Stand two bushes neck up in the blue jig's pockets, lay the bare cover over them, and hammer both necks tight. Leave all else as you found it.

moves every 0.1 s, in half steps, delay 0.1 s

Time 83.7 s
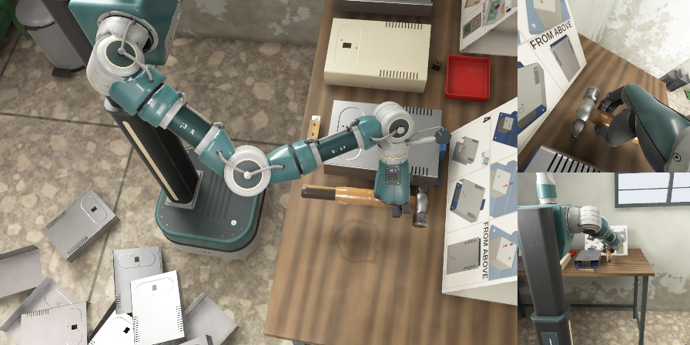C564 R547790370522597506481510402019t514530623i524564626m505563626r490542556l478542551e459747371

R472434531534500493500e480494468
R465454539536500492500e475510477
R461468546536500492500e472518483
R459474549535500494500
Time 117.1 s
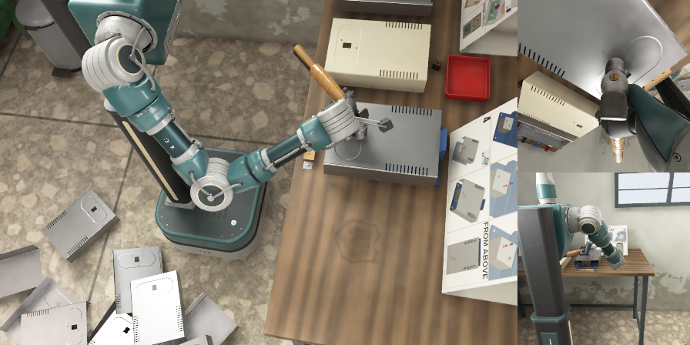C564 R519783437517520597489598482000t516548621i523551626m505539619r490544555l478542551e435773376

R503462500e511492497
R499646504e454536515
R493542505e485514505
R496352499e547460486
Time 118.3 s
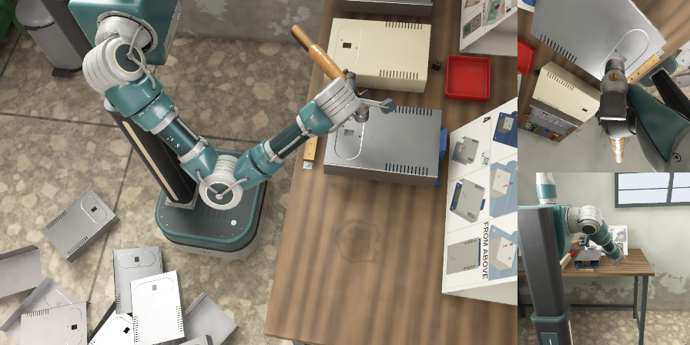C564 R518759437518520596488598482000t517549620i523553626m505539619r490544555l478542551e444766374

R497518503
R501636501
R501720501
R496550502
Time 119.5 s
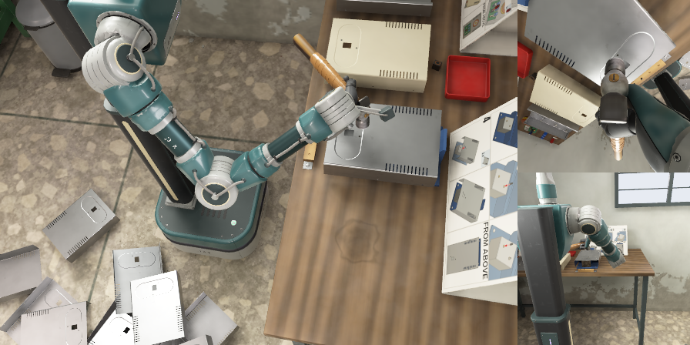C564 R519771437518520596490598481000t517548620i523552626m505540619r490544555l478542551e439770375

R496352496
R504462498
R499646504
R493542505e483510498
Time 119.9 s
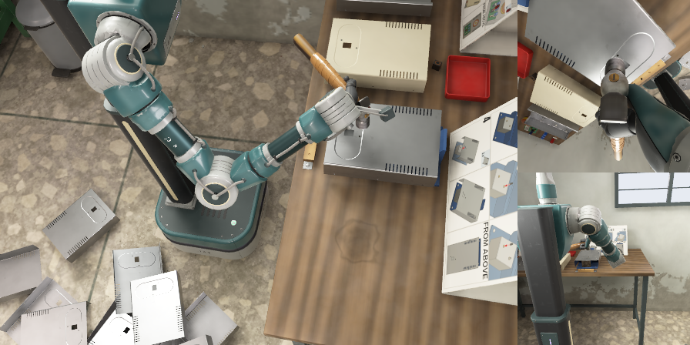C564 R519771436518520596490598481000t517548621i523552626m505540619r490544555l478542551e439770375

R494352497
R501464499
R499646504
R493542505
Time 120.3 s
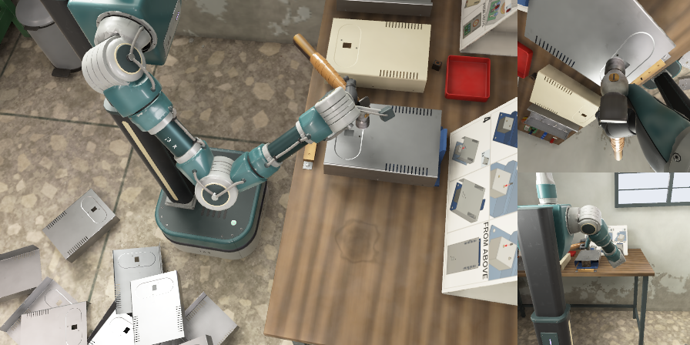C564 R519771437518520596490598481000t517548621i523552626m505540619r490544555l478542551e439770375

R496352499
R503462500
R500646503
R493544505
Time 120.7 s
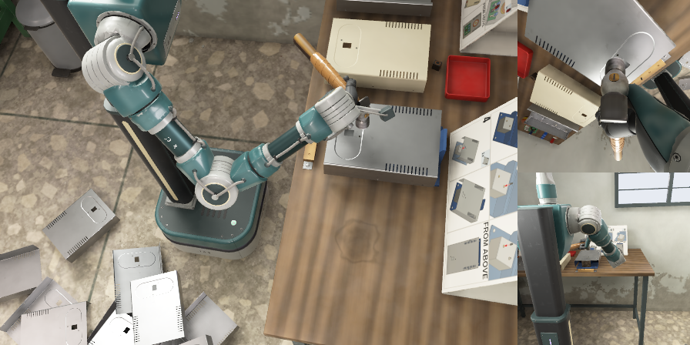C564 R519771437518520596490598481000t517548621i523552626m505540619r490544555l478542551e439770375

R494330497
R501322499
R497424503i495478490
hold
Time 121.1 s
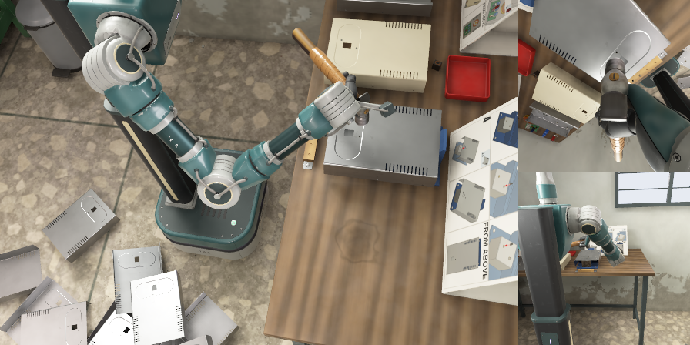C564 R518760436518520596489598481000t517548620i523553626m505540619r490544555l478542551e443766374

hold
R494482486490498499500e507476471
R491470468482498500500e513450444
R489454447470498500500e516420423
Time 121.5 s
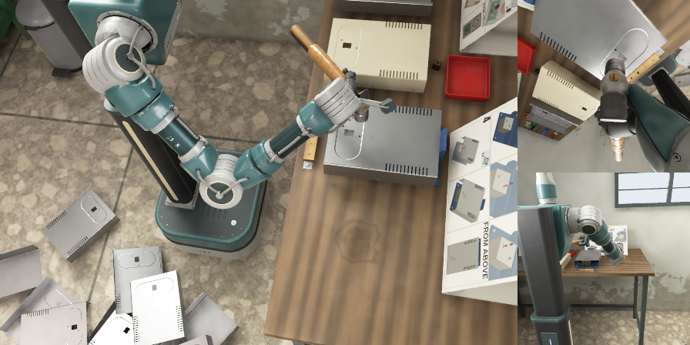C564 R518758436517521596488597480000t517548620i525552626m505540619r490544555l478542551e444765373

R488448433463498502500e517398416
R494450430459498501500e516392423
R499462432459496501500e514398440
R509472436460496502500e513404455
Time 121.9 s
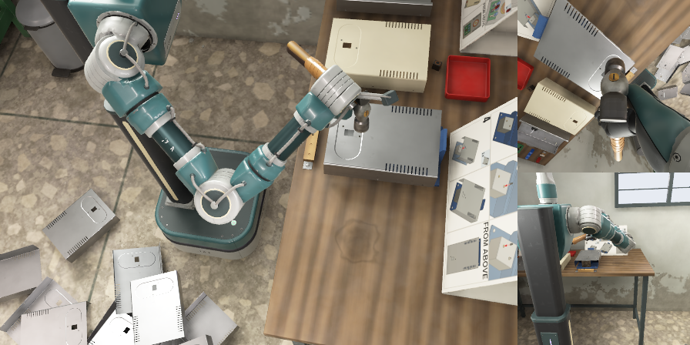C564 R516750422516543589488590458000t517548620i525552626m505540619r490544555l478542551e447746356

R517482437460498502500e514412470
R521490441459496501500e513422480
R526498445459496501500e514428488
R530502446460498499500e515432495
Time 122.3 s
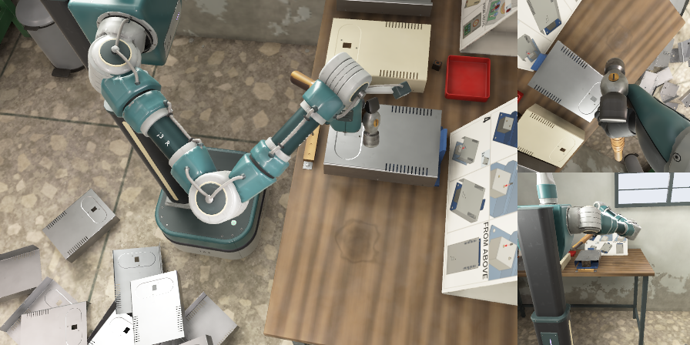C564 R519747407513566574489575434000t517548620i525552626m505540619r490544555l478542551e450727349

R531506447460498499500e516438501
R531508445459498501500e520436507
R533506446459498501500e519452512
R531506447460498499500e522468517
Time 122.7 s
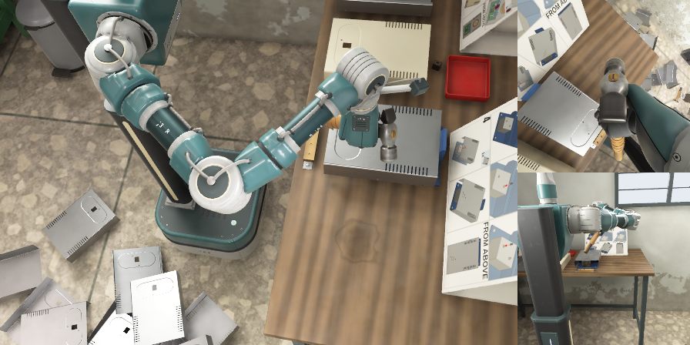C564 R527750394511584552490553416000t517548621i525552626m505539619r490544555l478542551e453713349

R530508449459498501500
R531508447459498501500
R533512449460498499500
R531518450460498499500
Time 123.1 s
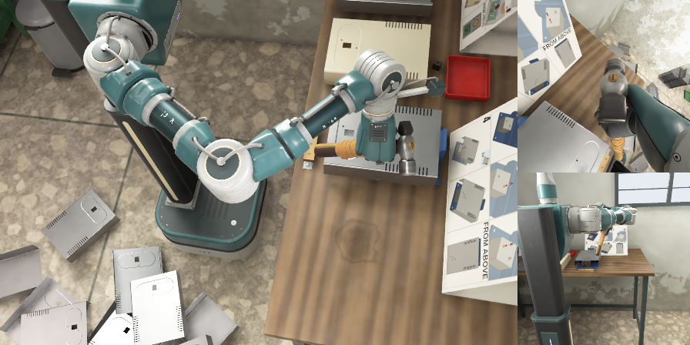C564 R534753380509596527492528404000t517548621i525552626m505539619r490544555l478542551e458708353

R529528453460498499500
R521550468472498499500
R512568484483498498500i493479489m499495497
R503576494e505532510
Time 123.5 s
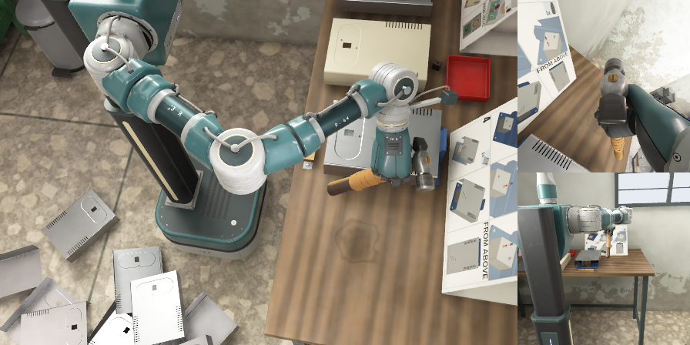C564 R541761369508600503494503400000t517548621i525552626m505539619r490544555l478542551e462709357

R499572501e505532510
R496564504e505530510
R496558504
R496556504
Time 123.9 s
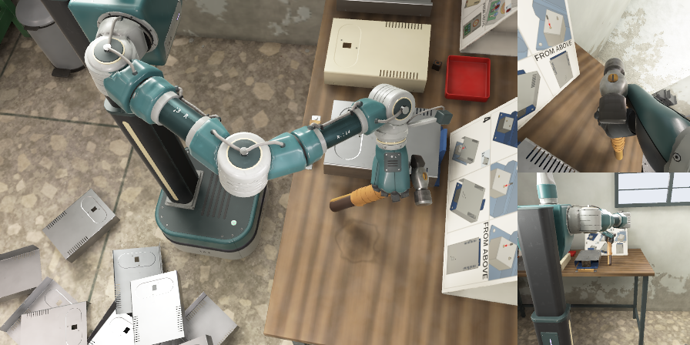C564 R541777368509600499494500400000t517548621i525550625m505539619r490544555l478542551e463716359

R496564504t504525486m500496498
R497566503
R496566504m500498499
R496564504
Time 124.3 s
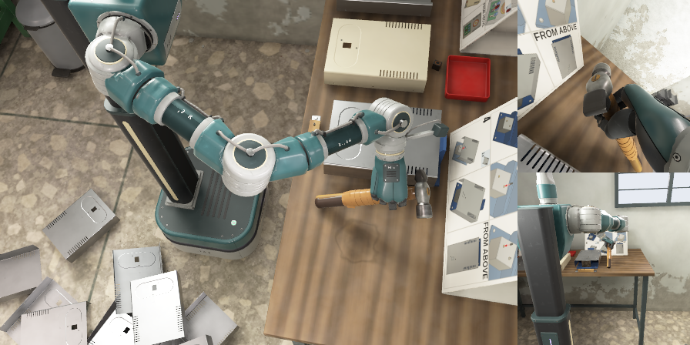C564 R541790368506600500495500400000t517545621i525550625m505538619r490544554l478542551e464722362

R497560503498502493500
R499550501t503530484i494481491m500499499
R497538503
R497520506t503533483i494482492m500501501
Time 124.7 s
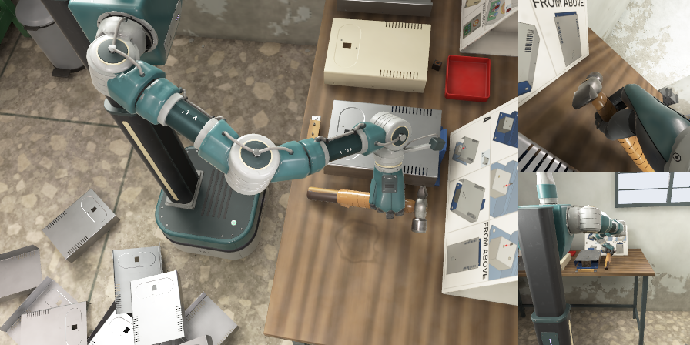C564 R541803368504600500494500400000t518541623i524550625m505537618r490543553l478542551e464729365

hold
hold
hold
R497504503t500527488i494484493m500501500r500500502
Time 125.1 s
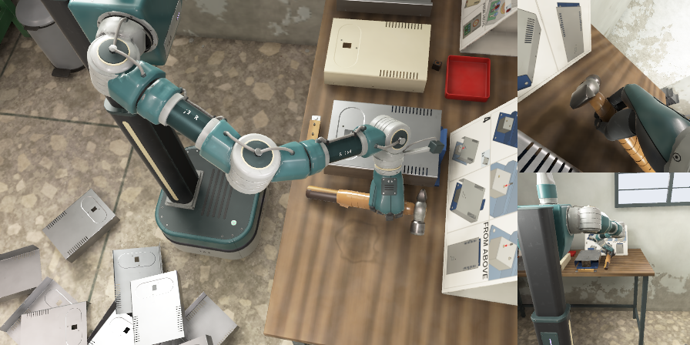C564 R541805368504600500494501400000t519539623i525552626m505537619r490543552l478542551e465730366

Rt499510497i498495498r500500501
R497500503498502490500t499500500i501500500r501500500
Rt500500499i501502500m500501500r500500501
Rt500501499i501502500m500502500r500500499
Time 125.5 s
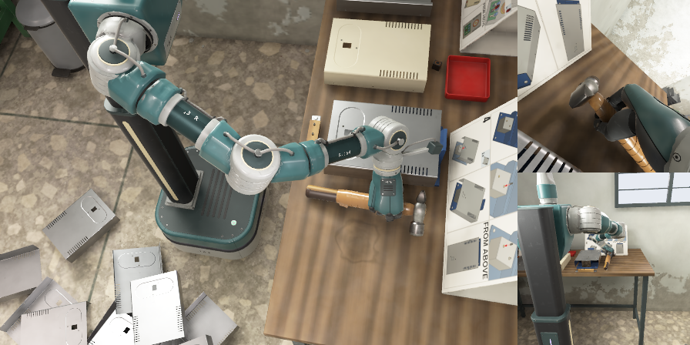C564 R541806368505600501494501400000t519536624i525553626m505538619r491543553l478542551e464731366

Rt500501499i499501499m500502500
Rt499496500i501508500m500510502r500499502l500499501
Rt497488500i500514499m501526504r500498506l500498503
Rt496480500i499517499m501533504r499497510l501498506
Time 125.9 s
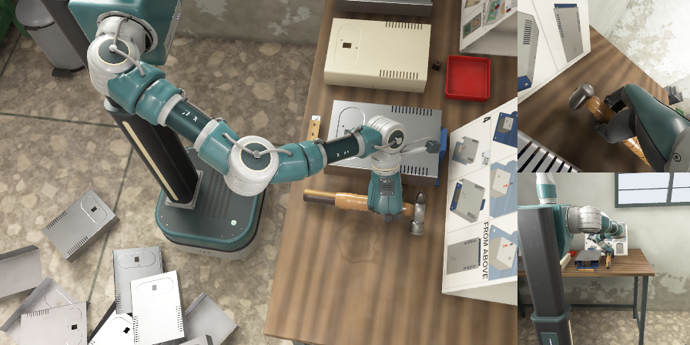C564 R541806368508600500494500400002t519533624i525557626m505543621r491543553l478542551e464731365

Rt496474499i499517499m502534500l501499503
Rt497480499i499511500m502528497r499499504
Rt499494500m501514498r500500502l500500502
Rt500505501m500498502r500500502l500500502
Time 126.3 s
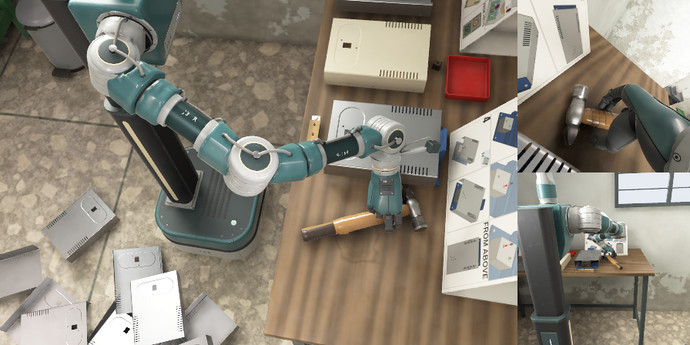C564 R541806368509600500494500400057t515508624i525577625m507583623r490540562l478540556e464731365

Rt501509501m499490503
Rt501507500m499490502r500500502l500500502
Rr500500502
Rt500502500
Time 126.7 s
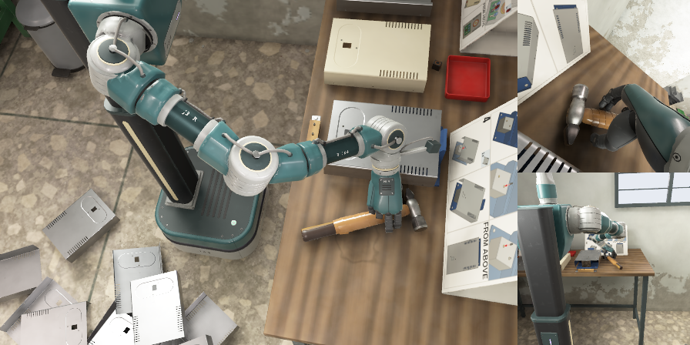C564 R541806368509600500494500400051t515513624i524578625m506580625r490540564l478540558e464731365

Rl501499501
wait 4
R499504501t500505500i499495500m500495500
R499506501499500499500
R499504504t500505500i500495500
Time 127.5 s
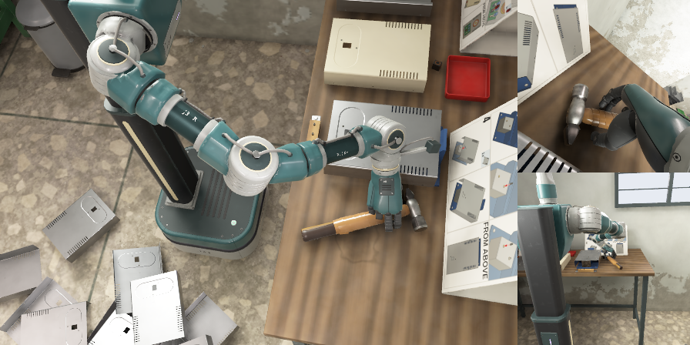C564 R541806368509600500494500400047t515516624i524577625m506578625r490540566l479539560e464731365

Rt500504500i500495500m500496500
Rt500504500i500496500m500495500
Rt500504500i500495500m500501500
Rt500504500i500495500m500501500
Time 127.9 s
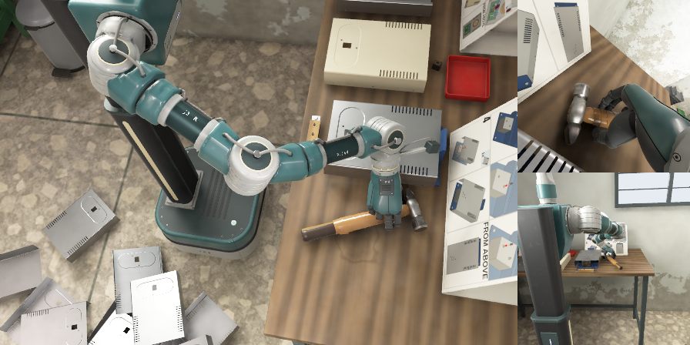C564 R541807368509600499494500400035t515522624i524571625m506573625r490540566l479539560e464732366

Rt500504500i500495500
Rt500505500i500498500
Rt500505500i500501500
Rt500502500i500501500
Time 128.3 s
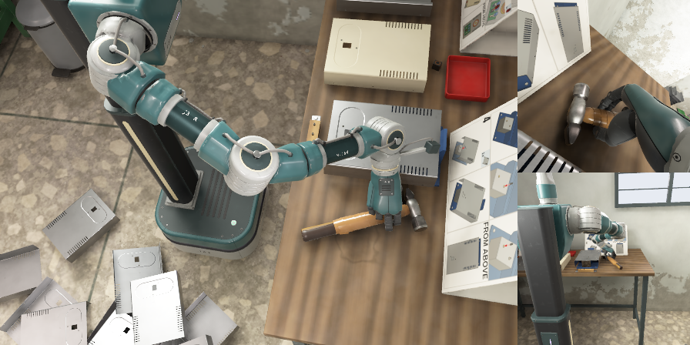C564 R541807368509600499494500400029t515526625i524567626m506574625r490540566l479539560e464732366

R499500501500502500500t501512496i499492498m500493498r500501499l500500499
R499500501500508500500t502525491i498484495m499487496r500500497l500500497
R499498504500514500500t504534485i497479493m499482494l501500497
R500496506500518500500r500500497
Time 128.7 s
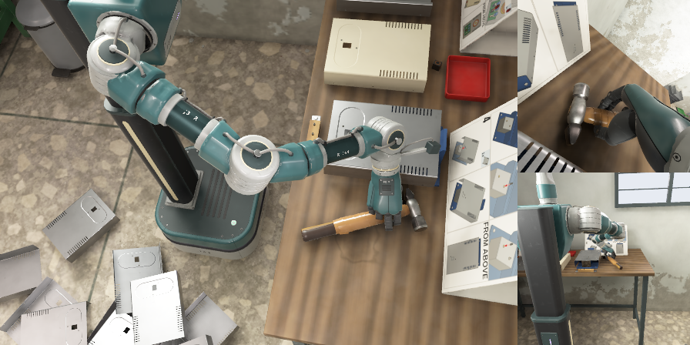C564 R541807368509600499491500400025t515529624i524566625m506572625r490540565l479539558e464732367

R502496507500522500500t506533486r500500497l501501497
R500494506499524499500
R500494506499524499500i498481493r500500497
R502496504500520500500r500500497l500500498
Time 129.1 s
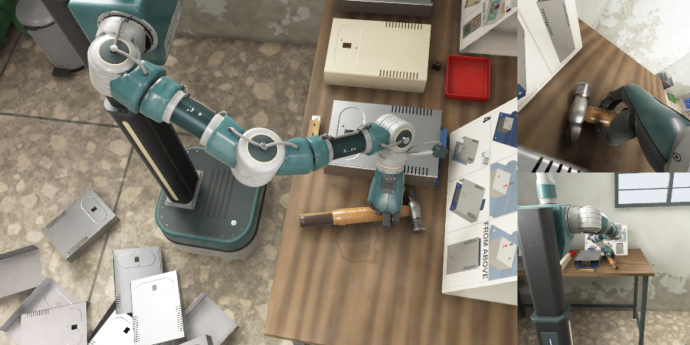C564 R542807369509600498476500403021t514531623i523565625m506570625r490540561l479540555e467733372

R502496504500516500500
hold
R497494503499504499500r500501498l500501498
hold
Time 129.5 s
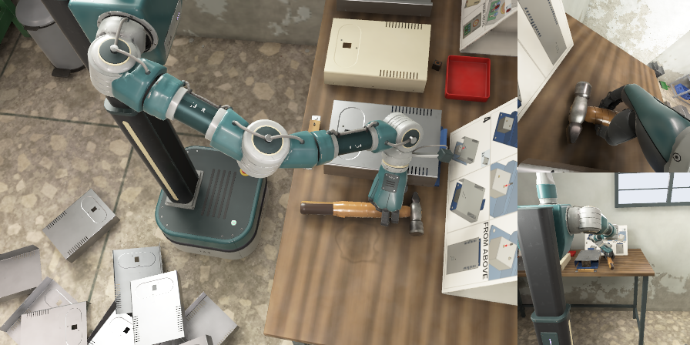C564 R543807370509600497465501406020t514532623i524565625m506570625r490540559l479540553e469734376

Rt505524491i498484495m500490496
Rt505520493i498486496m500491497r499501499l500501499
hold
Rr500501499
R496492502
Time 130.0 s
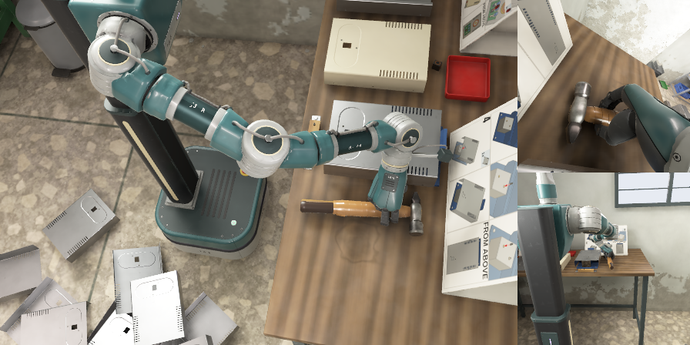C564 R542807370509600497464501407021t515531623i524565625m506569625r490541557l478542551e469734376

Rr500502499
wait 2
Rt503517495i498489497m500494498
Rt501506498i499496499m500498499
Rt500499500i500501500m500501500r500499500
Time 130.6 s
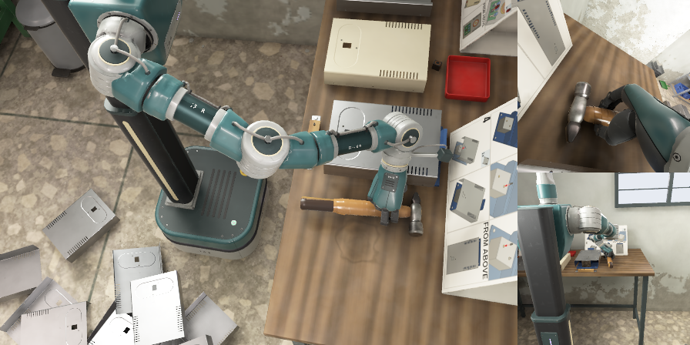C564 R542807370509600497464501407021t515531624i524565625m506569625r490543556l478542551e469734376

Rt500499500i500501500m500501500
Rt500498500i500502500m500502500
Ri500502500m500502500
Rt501494500i500506500m500505500r500500501l500499501
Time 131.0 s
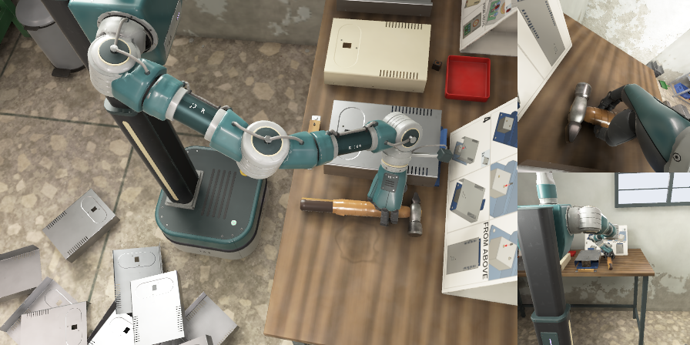C564 R542807369509600497464501407027t515527624i524568626m506572625r490542556l478542551e469734376

Rt501487500i500511500m500511500r500500504
Rt501485500i500511500m500512500r500499504l500499504
Rt500490500m500507500r500498507l500499503
Rt500497500m499500500r500499505l501499506
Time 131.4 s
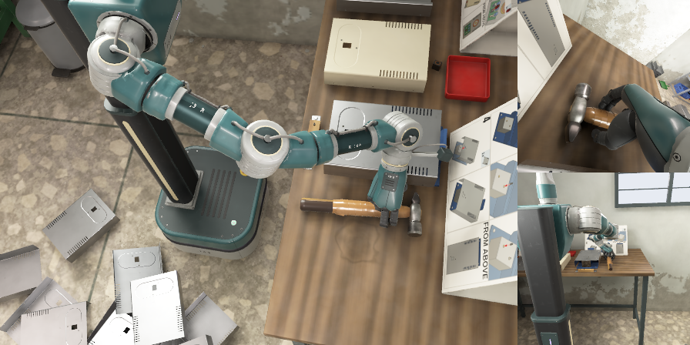C564 R542806369509600497464500407048t515517624i524578626m506582625r490542559l478541552e469733376

Rm500496500
Rr500500502l501499504
Rr500500502l500500502
R499496501
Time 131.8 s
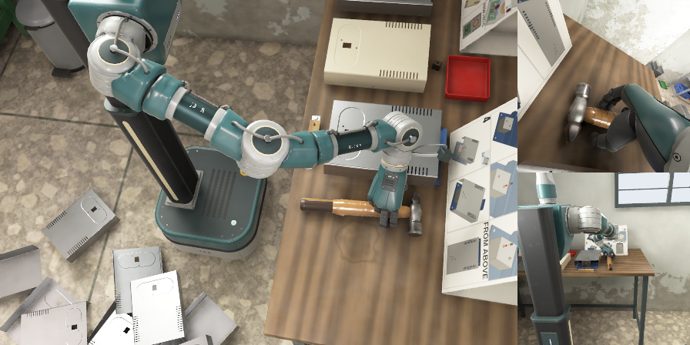C564 R542807369509600497464500407052t515513624i524580626m506581625r490540564l479539558e469734376

R496482502l500500501
R494464503r500500501
R488442505
R479426505e491462462
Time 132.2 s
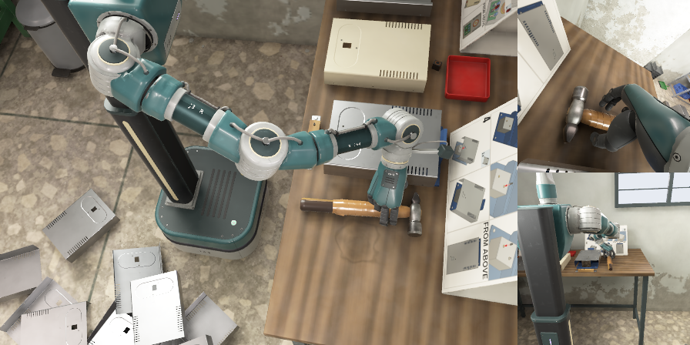C564 R542802370509600497464500407052t515514624i524580626m506581625r490540566l479539559e468732374

R464416508
R450416511
R440418513
R438420514e472460453
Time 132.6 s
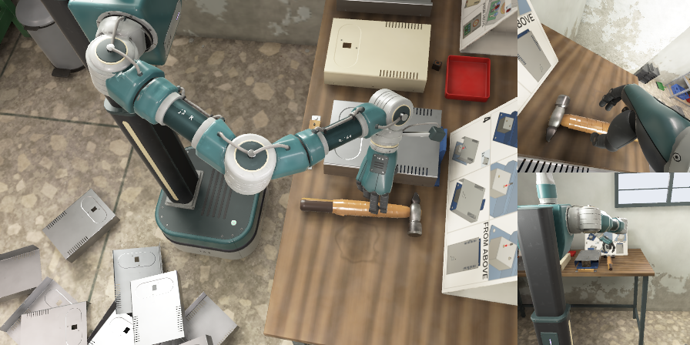C564 R533784371510599497464500407052t515514624i524580626m506581625r490540566l479539560e464724363

R448434513e483450465
R462454509e486458477
R479478505e494478489
R492492503
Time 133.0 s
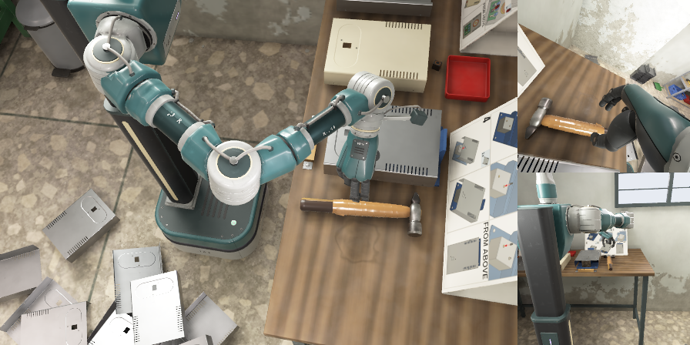C564 R524772373510599497464500407052t515514624i524580626m506581625r490540566l479539560e459716354

hold
hold
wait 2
R499502504
hold
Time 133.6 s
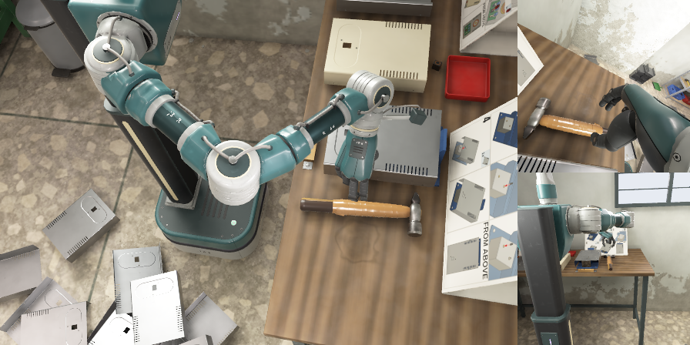C564 R523772373509600497464500407052t515514624i524580626m506581625r490540566l479539560e459714354

R500502503
hold
hold
R497498503
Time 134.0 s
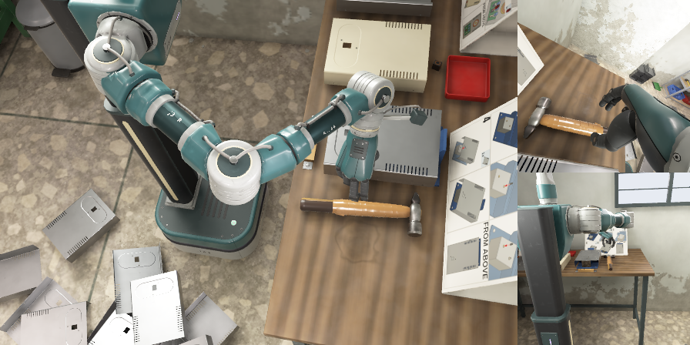C564 R524772373509600497464500407052t515514624i524580626m506581625r490540566l479539560e459715354

hold
hold
hold
hold
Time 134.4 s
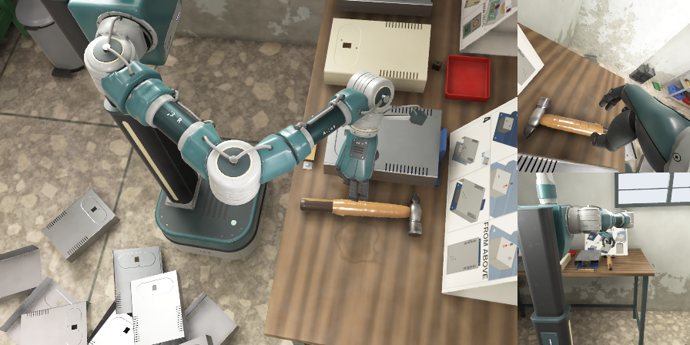C564 R524772373509600497464500407052t515514624i524580626m506581625r490540566l479539560e459715354

hold
hold
hold
hold
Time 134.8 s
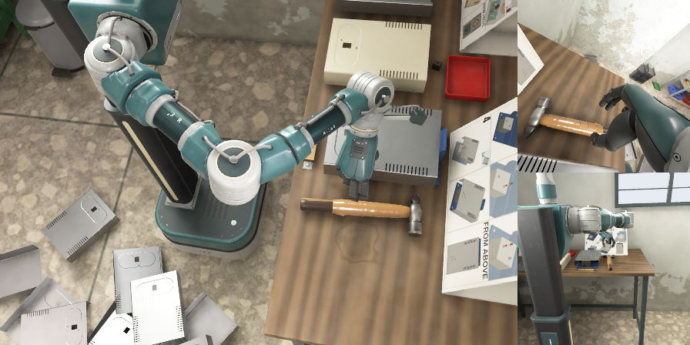C564 R524772373509600497464500407052t515514624i524580626m506581625r490540566l479539560e459715354

done
